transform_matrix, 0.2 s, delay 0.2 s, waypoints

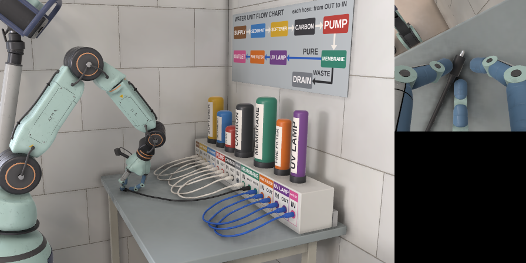R 328 167 21, -34 42 -84, 83 56 -5, 25, tips 0 -19 146, 19 11 146, -16 10 146. Base. Camera 4 -1270 523, 39 90 -20, 92 -39 0
matrix: -0.450 0.826 -0.339 0.328 0.715 0.560 0.418 0.167 0.535 -0.055 -0.843 0.021; gripper: 0.025; thumb: 0.000 -0.019 0.146; index: 0.019 0.011 0.146; middle: -0.016 0.010 0.146
base: 0.000 0.000 0.000

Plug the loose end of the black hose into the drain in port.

matrix: -0.442 0.831 -0.337 0.328 0.719 0.553 0.420 0.167 0.536 -0.056 -0.842 0.006; gripper: 0.019; thumb: 0.000 -0.019 0.147; index: 0.013 0.007 0.146
